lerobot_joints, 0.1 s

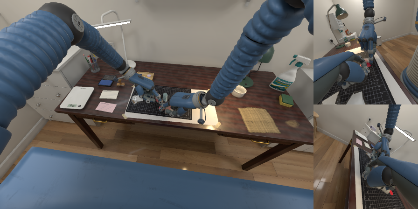R joints 115 -8 6 107 -53 36 -1, 605 -38 21, 13 4 -99, 43 90 9, 0, tips 56 124 151, 50 176 193, 9 64 103, -19 60 95. L joints 99 8 6 61 -139 60 68, 679 165 18, -26 -12 -96, -13 99 -9, 0, tips 56 -124 151, 50 -177 193, 9 -65 103, -18 -60 95. Torso joints 294. Camera 99 13 704, 64 9 -76, 15 -99 0
{"right_j1.pos": 115.0, "right_j2.pos": -8.1, "right_j3.pos": 6.3, "right_j4.pos": 106.6, "right_j5.pos": -53.4, "right_j6.pos": 36.0, "right_j7.pos": -1.3, "right_grip.pos": 0, "right_thumb_x.pos": 55.6, "right_thumb_y.pos": 123.9, "right_thumb_z.pos": 150.9, "right_index_x.pos": 50.2, "right_index_y.pos": 175.7, "right_index_z.pos": 193.3, "right_middle_x.pos": 9.3, "right_middle_y.pos": 64.2, "right_middle_z.pos": 103.1, "right_ring_x.pos": -18.5, "right_ring_y.pos": 59.9, "right_ring_z.pos": 94.8, "left_j1.pos": 98.8, "left_j2.pos": 7.9, "left_j3.pos": 6.4, "left_j4.pos": 60.6, "left_j5.pos": -138.7, "left_j6.pos": 60.2, "left_j7.pos": 68.0, "left_grip.pos": 0, "left_thumb_x.pos": 56.0, "left_thumb_y.pos": -123.7, "left_thumb_z.pos": 151.3, "left_index_x.pos": 50.4, "left_index_y.pos": -176.7, "left_index_z.pos": 193.1, "left_middle_x.pos": 9.3, "left_middle_y.pos": -64.6, "left_middle_z.pos": 103.1, "left_ring_x.pos": -17.9, "left_ring_y.pos": -60.1, "left_ring_z.pos": 95.2, "t1.pos": 293.9}

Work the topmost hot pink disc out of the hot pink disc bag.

{"right_j1.pos": 114.4, "right_j2.pos": -7.7, "right_j3.pos": 6.4, "right_j4.pos": 105.5, "right_j5.pos": -54.4, "right_j6.pos": 35.4, "right_j7.pos": -0.7, "right_grip.pos": 0, "right_thumb_x.pos": 55.5, "right_thumb_y.pos": 123.9, "right_thumb_z.pos": 150.8, "right_index_x.pos": 49.8, "right_index_y.pos": 176.0, "right_index_z.pos": 193.6, "right_middle_x.pos": 9.3, "right_middle_y.pos": 64.2, "right_middle_z.pos": 103.2, "right_ring_x.pos": -18.5, "right_ring_y.pos": 60.0, "right_ring_z.pos": 94.7, "left_j1.pos": 98.9, "left_j2.pos": 7.8, "left_j3.pos": 6.3, "left_j4.pos": 60.7, "left_j5.pos": -138.7, "left_j6.pos": 60.1, "left_j7.pos": 68.1, "left_grip.pos": 0, "left_thumb_x.pos": 56.0, "left_thumb_y.pos": -123.9, "left_thumb_z.pos": 151.1, "left_index_x.pos": 49.4, "left_index_y.pos": -175.7, "left_index_z.pos": 193.1, "left_middle_x.pos": 9.4, "left_middle_y.pos": -64.6, "left_middle_z.pos": 103.0, "left_ring_x.pos": -17.9, "left_ring_y.pos": -60.2, "left_ring_z.pos": 95.0, "t1.pos": 293.9}
